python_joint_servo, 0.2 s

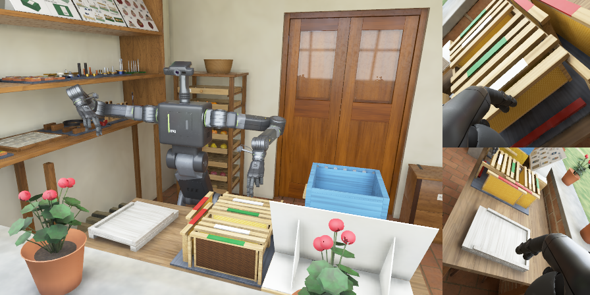R joints 100 80 -74 100 124 -89 -42, 364 -355 404, 0 0 -100, 34 94 0, 96, tips 15 -12 123, 23 106 124, 6 106 125, -10 40 66, -21 39 60. L joints 104 115 -114 123 71 -54 9, 275 489 169, -11 6 -99, -99 4 11, 96, tips 15 12 123, 23 -106 124, 6 -106 125, -10 -40 67, -21 -39 60. Torso joints 386. Base. Camera 1685 785 785, -91 -30 -27, -32 95 1
right.servo_j([1.749, 1.395, -1.284, 1.748, 2.156, -1.555, -0.734])
right.gripper.move(0.096)
right.move_thumb(0.015, -0.012, 0.123)
right.move_index(0.023, 0.106, 0.124)
right.move_middle(0.006, 0.106, 0.125)
right.move_ring(-0.010, 0.040, 0.066)
right.move_little(-0.021, 0.039, 0.060)
left.servo_j([1.818, 2.003, -1.984, 2.143, 1.247, -0.951, 0.164])
left.gripper.move(0.096)
left.move_thumb(0.015, 0.012, 0.123)
left.move_index(0.023, -0.106, 0.124)
left.move_middle(0.006, -0.106, 0.125)
left.move_ring(-0.010, -0.040, 0.067)
left.move_little(-0.021, -0.039, 0.060)
torso.move(0.386)
base.move(0.000, 0.000, 0.000)

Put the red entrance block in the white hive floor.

right.move_middle(0.005, 0.106, 0.125)
left.servo_j([1.810, 2.001, -2.005, 2.138, 1.232, -0.925, 0.169])
left.move_middle(0.005, -0.106, 0.125)
left.move_ring(-0.010, -0.041, 0.067)
